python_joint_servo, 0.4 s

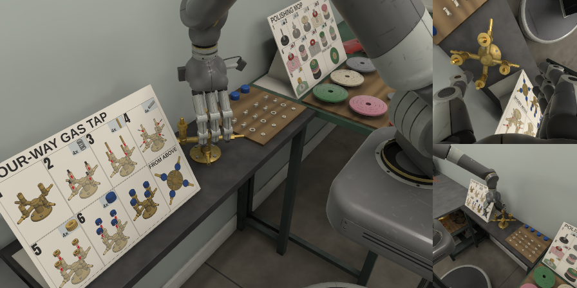R joints -49 36 -57 114 -125 -61 23, 545 26 167, 0 0 -100, -81 58 0, 134, tips 0 -81 176, 30 77 178, 0 76 178, -30 78 178. Torso joints 755. Base. Camera 8 666 727, 49 -62 -61, -79 -62 0
arm.servo_j([-0.859, 0.624, -1.001, 1.988, -2.181, -1.057, 0.402])
arm.gripper.move(0.134)
arm.move_thumb(0.000, -0.081, 0.176)
arm.move_index(0.030, 0.077, 0.178)
arm.move_middle(0.000, 0.076, 0.178)
arm.move_ring(-0.030, 0.078, 0.178)
torso.move(0.755)
base.move(0.000, 0.000, 0.000)

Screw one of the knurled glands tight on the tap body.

arm.servo_j([-0.845, 0.642, -0.980, 1.996, -2.165, -1.031, 0.377])
arm.gripper.move(0.106)
arm.move_thumb(0.000, -0.070, 0.176)
arm.move_index(0.030, 0.058, 0.178)
arm.move_middle(0.000, 0.057, 0.178)
arm.move_ring(-0.030, 0.060, 0.178)
